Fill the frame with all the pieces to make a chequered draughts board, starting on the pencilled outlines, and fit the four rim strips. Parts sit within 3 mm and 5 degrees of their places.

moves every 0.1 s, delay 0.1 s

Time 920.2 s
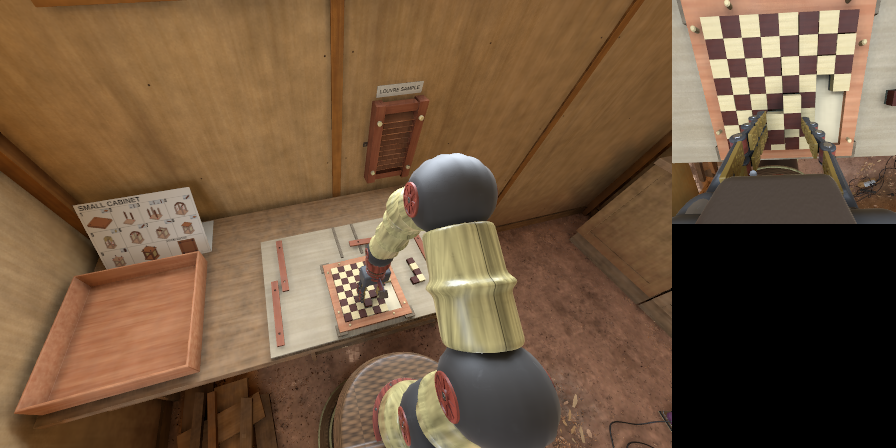C550 R533723351500600500597500526055e539558310

R501503499501500500500
R500504499
R500504499
R501504499
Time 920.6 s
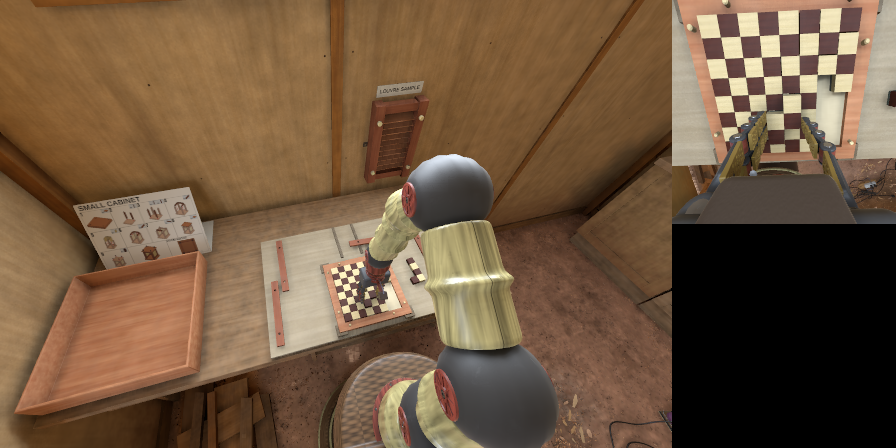C550 R533725351500600501597500526055e538559311

R501504500
R501504500
hold
hold
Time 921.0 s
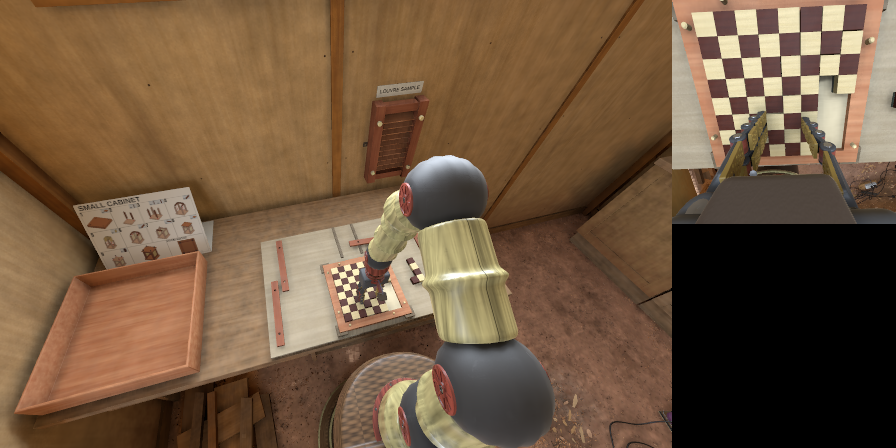C550 R533727351500600501597500526055e538561312

hold
R501498499500500500510
R501499499500500500507
hold
hold
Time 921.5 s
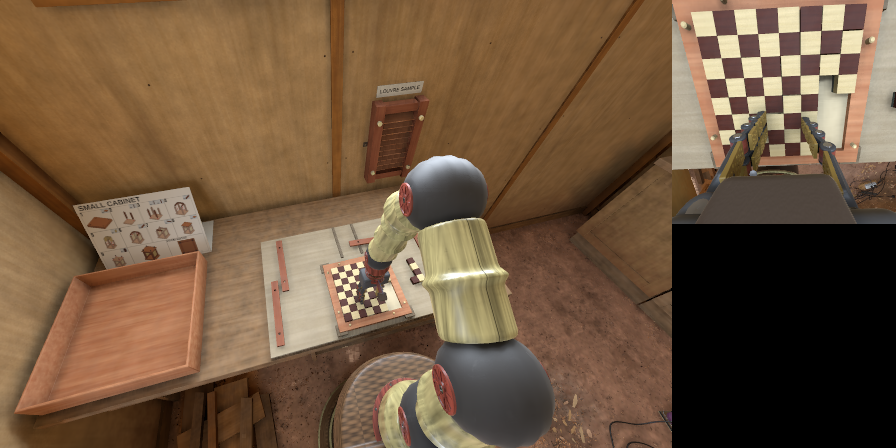C550 R533727351500600501597500526055e538561313

hold
hold
R500497499
R500496499
